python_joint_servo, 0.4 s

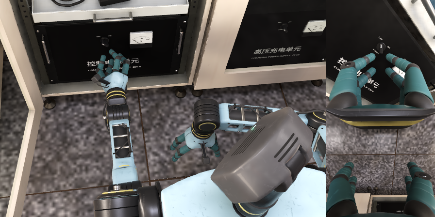R joints 52 21 -79 109 55 -98 -8, 347 -10 334, 0 0 -100, 0 100 0, 112, tips 19 -66 131, 19 66 131, -19 66 131, -19 -66 131. L joints 18 -5 3 61 -5 11 134, 695 212 356, 100 1 0, 1 -71 71, 22, tips 19 19 131, 19 -19 131, -19 -19 131, -19 19 131. Torso joints 205. Camera -155 244 1517, 48 -13 -87, -14 -99 7
right.servo_j([0.900, 0.361, -1.374, 1.902, 0.958, -1.702, -0.136])
right.gripper.move(0.112)
right.move_thumb(0.019, -0.066, 0.131)
right.move_index(0.019, 0.066, 0.131)
right.move_middle(-0.019, 0.066, 0.131)
right.move_ring(-0.019, -0.066, 0.131)
left.servo_j([0.313, -0.093, 0.055, 1.072, -0.090, 0.187, 2.338])
left.gripper.move(0.022)
left.move_thumb(0.019, 0.019, 0.131)
left.move_index(0.019, -0.019, 0.131)
left.move_middle(-0.019, -0.019, 0.131)
left.move_ring(-0.019, 0.019, 0.131)
torso.move(0.205)

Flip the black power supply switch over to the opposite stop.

left.servo_j([0.508, -0.072, 0.069, 0.812, -0.072, 0.250, 2.328])
left.gripper.move(0.010)
left.move_thumb(0.019, 0.013, 0.131)
left.move_index(0.019, -0.012, 0.131)
left.move_middle(-0.019, -0.012, 0.131)
left.move_ring(-0.019, 0.012, 0.131)
